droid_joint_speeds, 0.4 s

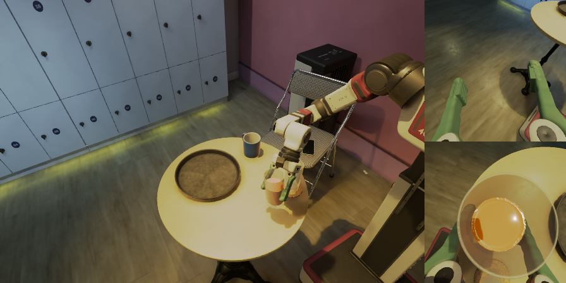R joints -6 40 116 -135 67 6, 403 -253 920, 57 22 -79, 20 -97 -13, 64. L joints 4 39 70 -79 56 -64, 481 296 919, 61 -62 -50, -56 -78 28, 100. Torso joints 825. Camera 785 139 1620, -31 -69 -66, -88 47 -8

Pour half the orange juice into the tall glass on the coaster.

[-0.40, -0.17, 0.62, -0.18, 0.20, 0.49, 0.48, 0.00, 0.00, 0.00, 0.00, 0.00, 0.00, 0.00, 0.000]
